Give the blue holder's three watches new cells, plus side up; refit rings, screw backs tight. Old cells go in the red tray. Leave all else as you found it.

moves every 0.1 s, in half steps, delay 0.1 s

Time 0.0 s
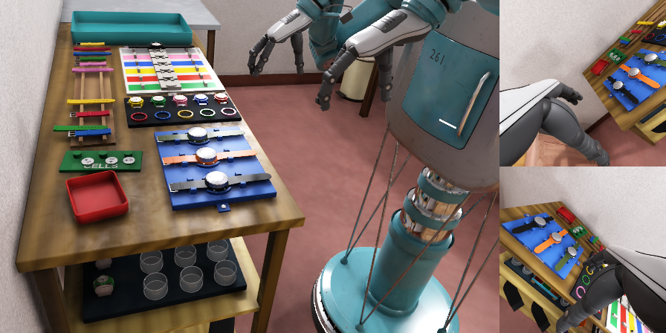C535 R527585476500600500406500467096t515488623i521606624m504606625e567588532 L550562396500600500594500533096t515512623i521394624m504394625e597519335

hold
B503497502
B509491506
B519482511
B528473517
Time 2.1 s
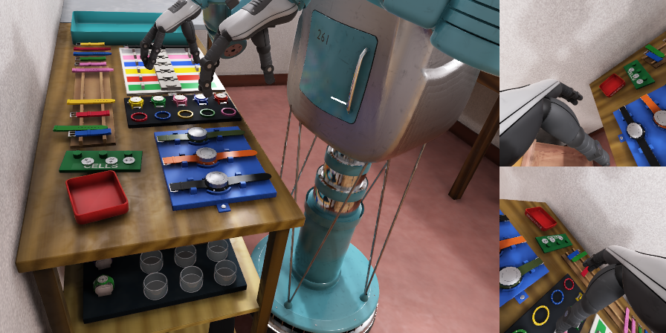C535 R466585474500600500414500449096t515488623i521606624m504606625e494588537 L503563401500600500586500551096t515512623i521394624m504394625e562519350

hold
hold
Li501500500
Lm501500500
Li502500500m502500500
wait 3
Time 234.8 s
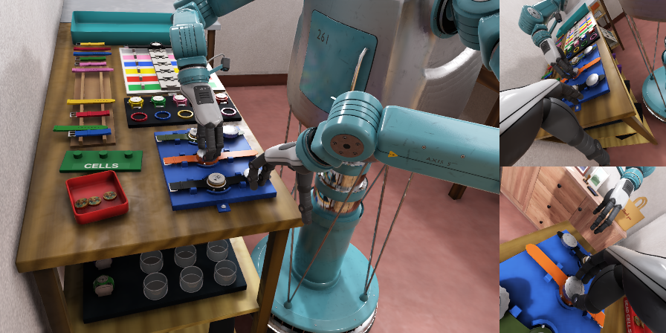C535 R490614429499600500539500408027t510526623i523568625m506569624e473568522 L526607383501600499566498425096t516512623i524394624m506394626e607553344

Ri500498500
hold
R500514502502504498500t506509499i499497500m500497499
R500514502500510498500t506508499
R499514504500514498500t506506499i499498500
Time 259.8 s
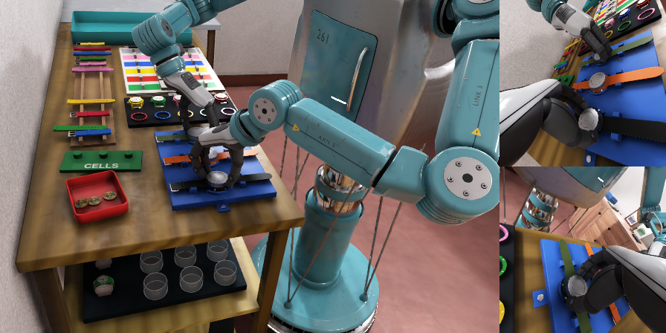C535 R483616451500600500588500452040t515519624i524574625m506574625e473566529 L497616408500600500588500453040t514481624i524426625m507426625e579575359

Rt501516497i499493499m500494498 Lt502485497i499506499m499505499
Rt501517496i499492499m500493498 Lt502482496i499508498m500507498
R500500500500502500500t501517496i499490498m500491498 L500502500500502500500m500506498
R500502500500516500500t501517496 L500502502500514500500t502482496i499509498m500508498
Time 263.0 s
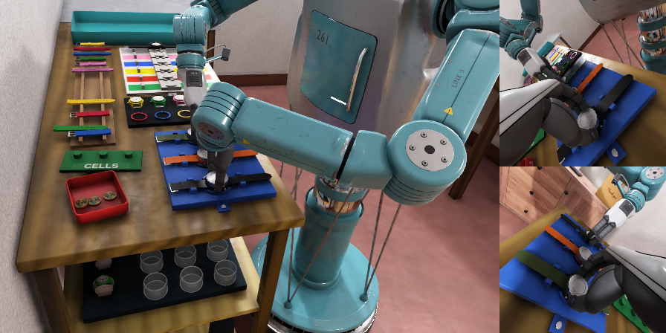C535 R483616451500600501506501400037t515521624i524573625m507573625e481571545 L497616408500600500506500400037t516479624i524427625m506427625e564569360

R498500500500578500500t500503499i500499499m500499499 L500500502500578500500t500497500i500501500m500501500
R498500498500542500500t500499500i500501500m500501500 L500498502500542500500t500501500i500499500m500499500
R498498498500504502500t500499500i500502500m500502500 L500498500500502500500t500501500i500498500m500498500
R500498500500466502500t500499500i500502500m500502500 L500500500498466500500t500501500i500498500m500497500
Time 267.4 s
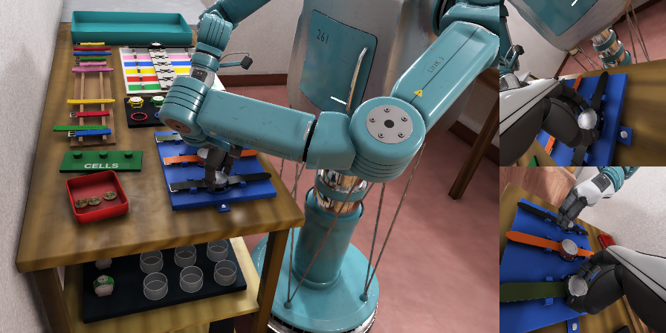C535 R483616451501600500462500408039t515520624i524573625m506574625e487578546 L497616408499600501462501407039t516480624i524427625m506427625e553565367

R500500500t500499500i500502500m500502500 Lt499500500m500498500
R500500500500500500500t500498500i500503500m499503500 Lt499501500i500498500m500497500
Rt500495500i500505500m500506500 Lt499505500i500495500m500495500
Lt499507500
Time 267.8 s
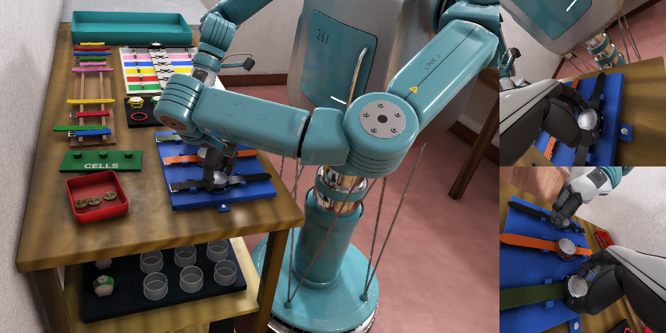C535 R483616451500600500458500409045t515517624i524577625m506578625e488580545 L497616408500600500458500409044t516482624i524423625m506423625e551564369

Rt500496500 Lt499505500
Rm500501500
R500500500500498500500 L500500500500498500500i500499500
R500498500500490500500 L500498500500490500500
R500498500500472500500 L500498500500472500500
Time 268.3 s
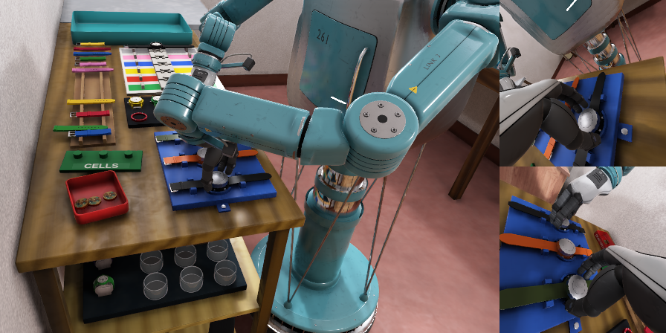C535 R483616451501600500459500409052t515514624i524580625m506581625e488579545 L497616408499600500459500409052t515487624i524420625m506420625e551564368

R500500500500438500500 L500500500500438500500
R500502500500412500500 L500502500500412498500
R498500500500402500500 L500500498500402500500
R498498500500400500500e466474467 L500500498500400500500
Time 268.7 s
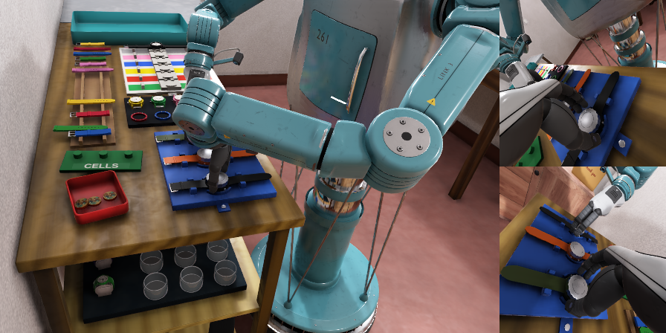C535 R483616451500600500505500400052t515513624i524580625m506581625e481571546 L497616408500600499505499400052t515487624i524420625m506420625e564569361

R500498500500400500500 L502500500502398500500
R502498498498414498500 L502500502504414501500
R500498498498450498500 L500498502502452500500
R500500500
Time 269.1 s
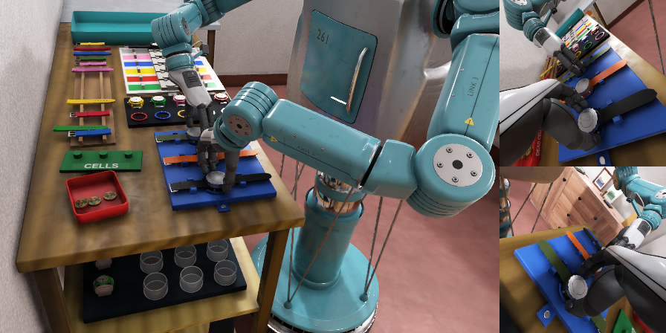C535 R483616451501600500564499423052t515513624i524580625m506581625e476569537 L497616408500600500564500423052t515487624i524420625m506420625e575572357

L500500500500498500500
hold
Rt500502500i499498500m500499500 Lt500498500i500502500m500501500
R500500500500494500500t500508500i499493500m500493500 L500500500500494500500t500492500i500507500m500507500
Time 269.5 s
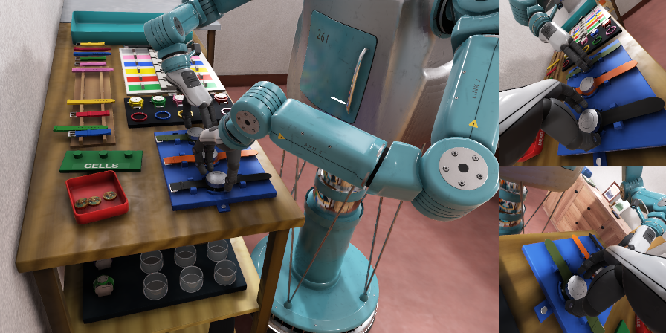C535 R483616451501600500566499425052t515513624i524580625m506581625e476569536 L497616408500600500566500425052t515487624i524420625m506420625e575572357

R500500500500486500500t500511500i500489500m500488500 L500500500500488500500t500492500i500508500m500508500
R500500500500488500500t500502500i500499500m500499500 L500500500500488500500t500495500i500502500m500502500
R500502500t501506499i500498499m500500499 L500502500t501490498i499504499m500503499
Rt501513498i499496499m500497499 Lt502483497i499507499m500506498
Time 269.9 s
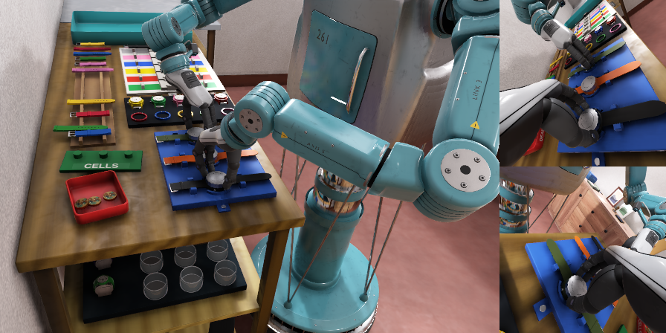C535 R483616451501600500571499430041t515519624i524574625m506575625e476569535 L497616408500600500571500430040t515481624i524425625m506426625e576572357

Rt501517496i499492498m500493498 Lt502483496i499508499m500507498
Rt501516497i499493499 Lt502482496i499509498m500508498
Rt501518496i499490498m500493498
hold
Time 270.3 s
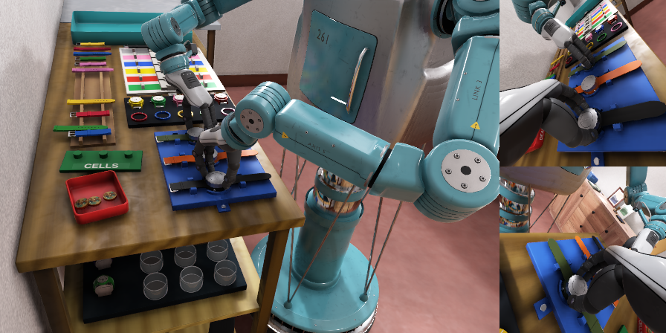C535 R483616451501600500571500430037t515521624i524573625m506574624e476569535 L497616408500600500571500430037t515479624i524427625m506427624e576572357

R500500500500504500500t502525493i499487497m500489497 L500500500500506500500t502475493i499513498m500511497
R500502500500518500500t504536487i498481496m500484495 L500502500500518500500t504463487i498518496m500517495
R500504500500530500500t504537487 L500502502500530500500i498519495m500517494
R500504500500534500500t504537486i497481495m499483494 L500502502500534500500t504463486m499518494
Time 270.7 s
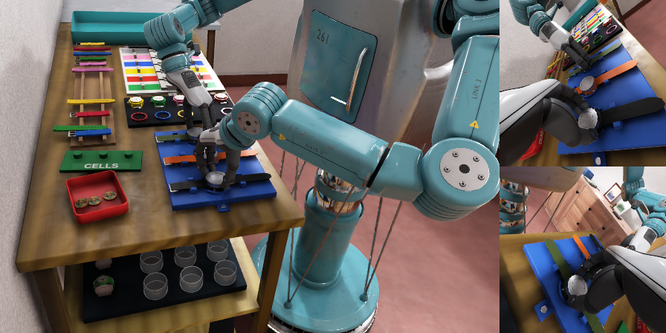C535 R483616451500600500565500424035t515522624i525572625m506573624e476569536 L497616408500600500565500424035t515478624i524428625m506428625e576572357

R500506500500530500500t504535487m499484495 L500502502500530500500t503464487i498518495m499516494
R500510500500518500500t504528491i498485496m500487496 Lt503467489i498516496m500515495
Rt503523494i498489498m500490497 L500502500500506498500t503470491i498515497m500513496
Rt503520494i499492498m500491497 Lt503472491i498513497m500512496
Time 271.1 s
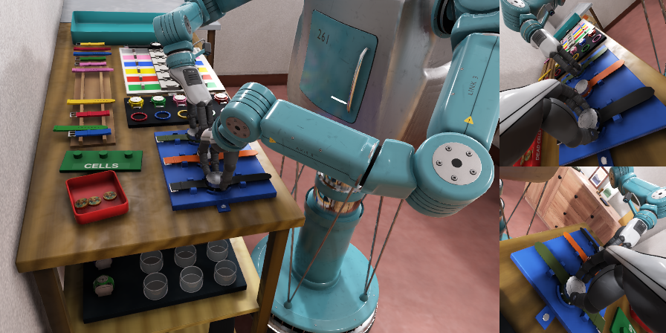C535 R483615451500600500551500414027t514527623i524568624m506570625e477569540 L497616408500600500551500414035t515479624i525428625m506428625e572571358

Rt502515496i499494499m500494498 L498502500500500500500t502474493i498512498m500511497
Rt502511497i499496499m500496498 Lt502476494i498511498m500510497
R498500500t502508498i499497499 Lt502477494
hold
Rm500496499
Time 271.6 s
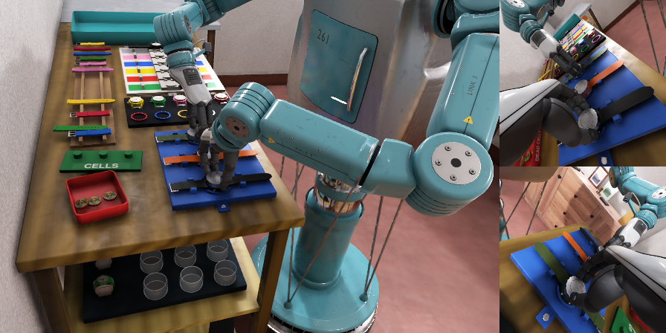C535 R483614451500600500551500414028t514527623i524569625m506571624e477569540 L497616408500600500551500414036t515479624i524428625m506428625e572571358

R500502500 L500502500
R500500500
hold
hold
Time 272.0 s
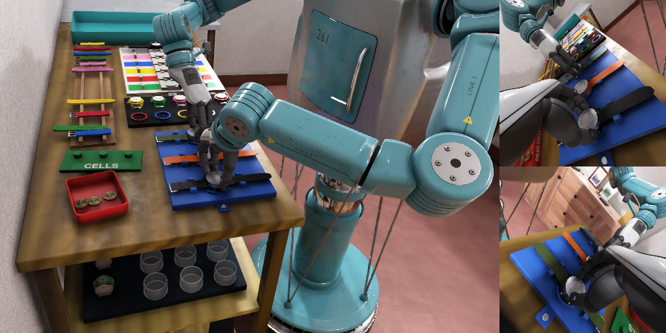C535 R483614451500600500551500414027t515527623i524568624m506571625e477569540 L497616408500600500551500414036t515479624i524428625m506428625e572571358

hold
hold
R500508500500516500500t501507499i500498500m500497499 L500502500500516500500t502479495i498510498m500509498
R500514502500536500500t501505499i500499500m500498499 L500502500500536500500t502482496i499509498m500507498
R500516502500562500500t501503500i500500501m500499500 L498504500500562500500t501484496i499508498m501506498
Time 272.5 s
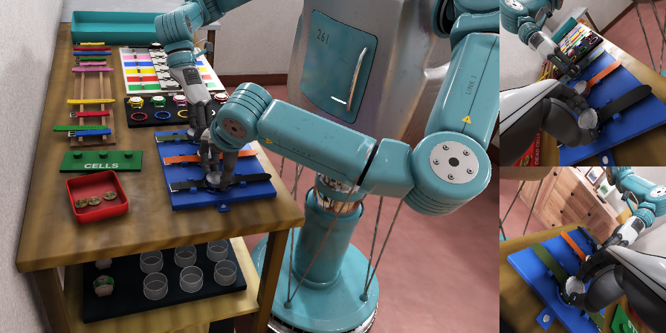C535 R483614451500600500545500410027t514527623i524568624m506570624e478569541 L497616408499600500544500410036t515479624i524427625m506428625e572570358

R500516502502582500500t501502500i500501500m501500500 L498504500500582498500t501485497i499507498
R500514502500592498500t501501500m500501500 L498502500498592500500i499507499
R500514502500592498500t502500500 L498502500498588500500t501488498i499506499m500505499
R500514502500568500500t502500500m499500500 L500502500500564500500t500496500i500502500m500502500
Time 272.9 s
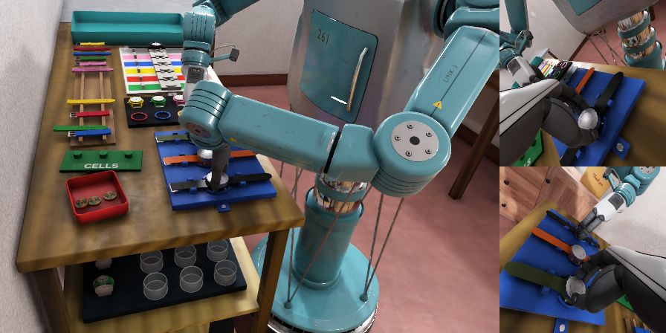C535 R483615451500600500489500401028t511527623i524569624m506571624e482572546 L497616408499600500488500401037t515479624i524427625m507428625e560567363

R502512502500538500500t503498500m500501500 L500502500500536500500t499500500i500499500m500499500
R502512500500516500500t504497501i500501500 L500502500498516500500t498501500m500498500
Rt504496501i500502500m500503500 Lt498501500i500498500m500497500
R504510503500502498500t505496501i500503500m500503500 Lt499502500i500497500m500497500
